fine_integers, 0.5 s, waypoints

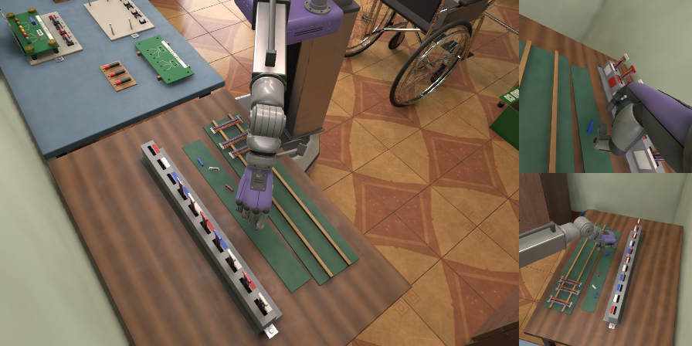R 433 743 855, 5 2 -100, 52 85 4, 11, tips 18 27 104, 18 69 105, 6 36 86, -9 31 78, -18 32 70. Base. Camera 651 1084 1593, -30 -50 -81, -90 43 7
43310,74269,85501,8355,29826,481,1075,1752,2660,10412,1794,6860,10543,647,3610,8644,-851,3136,7837,-1816,3194,7017,0,0,0

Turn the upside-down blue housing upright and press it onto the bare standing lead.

43624,74218,82558,10129,34287,3156,1082,1743,2694,10413,1791,6813,10534,623,3573,8627,-864,3079,7795,-1802,3212,7070,-3,21,0
